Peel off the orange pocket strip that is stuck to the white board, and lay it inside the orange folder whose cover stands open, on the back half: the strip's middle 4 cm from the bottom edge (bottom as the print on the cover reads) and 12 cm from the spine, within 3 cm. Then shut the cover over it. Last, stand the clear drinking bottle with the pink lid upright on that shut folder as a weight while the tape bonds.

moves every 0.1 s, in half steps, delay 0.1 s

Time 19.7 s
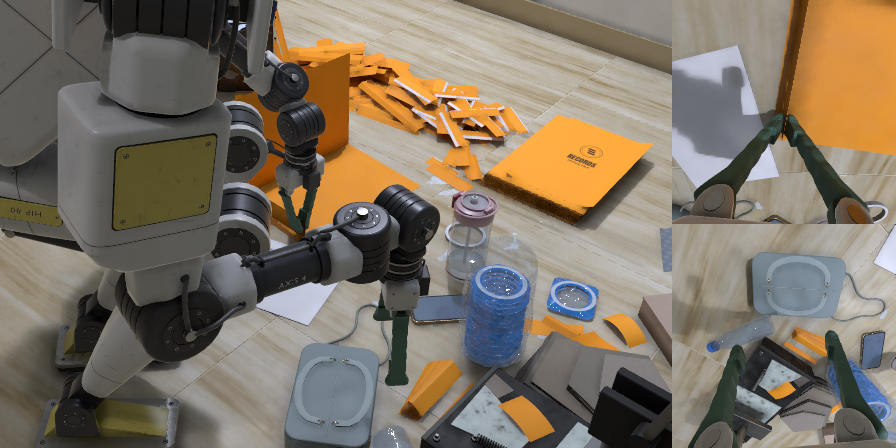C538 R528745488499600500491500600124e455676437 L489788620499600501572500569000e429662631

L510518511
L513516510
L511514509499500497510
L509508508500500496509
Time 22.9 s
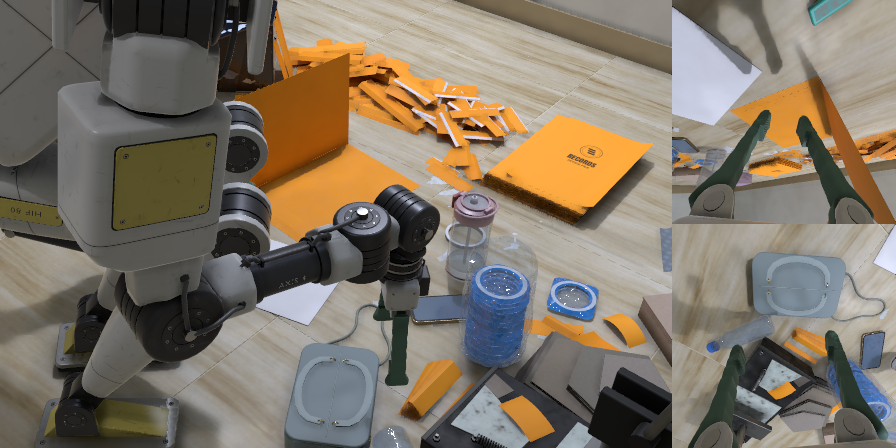C538 R528745488499600500491500600124e455676437 L459766633546585525477484596042e377639611

L464462525498468480500
L466462529500468481500
L468460530500468481500
L470460531500468481500
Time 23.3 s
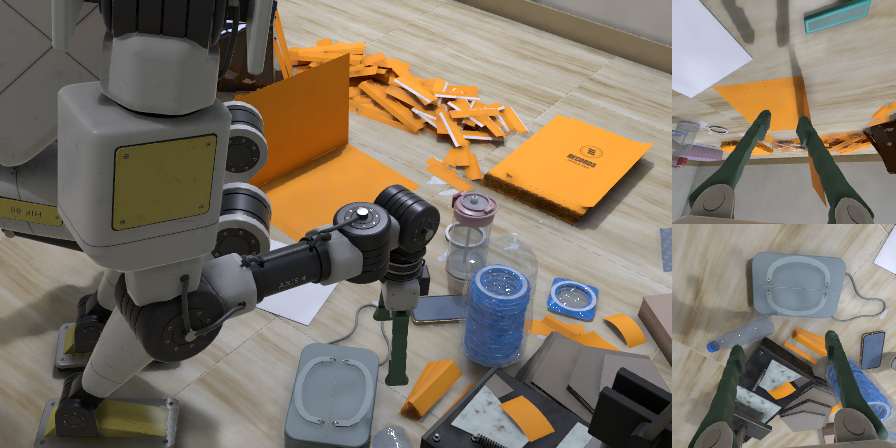C538 R528745488499600500491500600124e455676437 L451757639550579536453491588042e370633601

L473464528500470481500
L478472524499476486500
L485478517501484491500
L490488508501492494500
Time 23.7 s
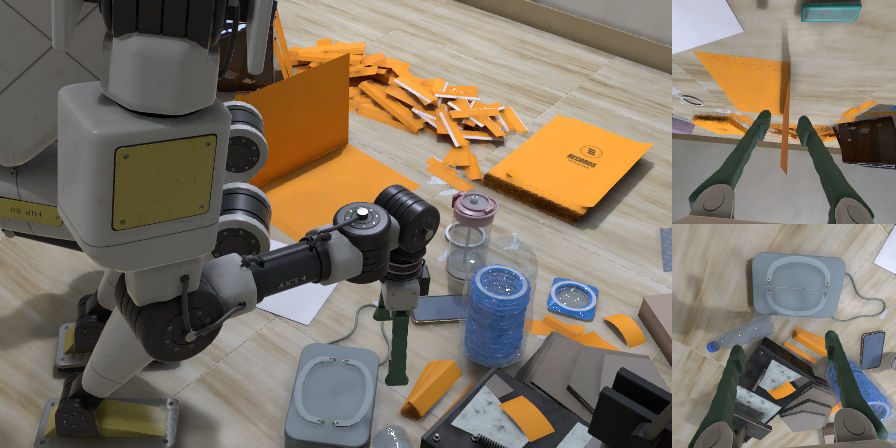C538 R528745488499600500491500600124e455676437 L445750645551572546434499575042e366629593

hold
hold
hold
L517500515
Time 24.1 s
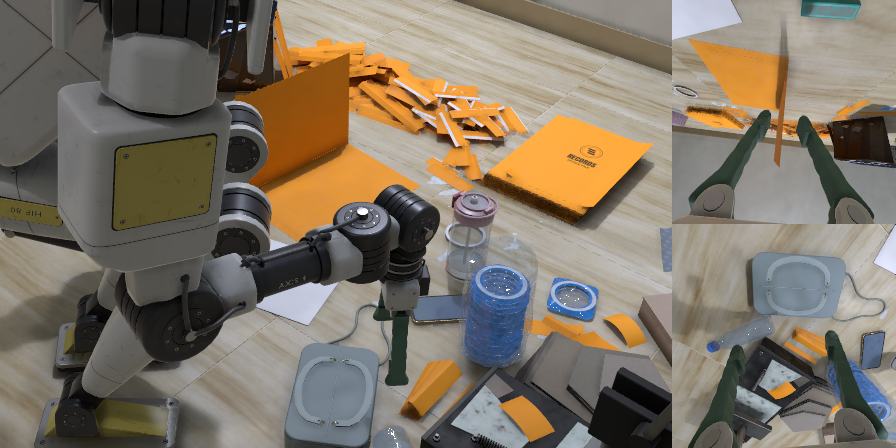C538 R528745488499600500491500600124e455676437 L443748646552571548431500573042e366629591

L534500532
L545500541
L550502537
L556506508504504505500
